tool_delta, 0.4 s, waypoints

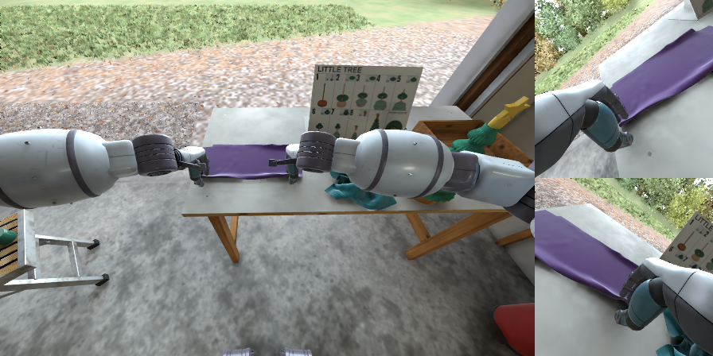R 88 522 430, -1 100 1, 0 -1 100, 31, tips 22 32 153, 30 83 154, 6 83 154. L -237 527 424, -1 100 0, -2 0 -100, 31, tips 21 -32 153, 30 -83 155, 6 -84 155. Base. Head 0 52. Camera 563, 0 78 62, 100 0 0

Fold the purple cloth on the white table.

R548557452500500448519t500490500i500510500m500510500 L547484452500500553519t500510500i500490500m500490500 B500500500
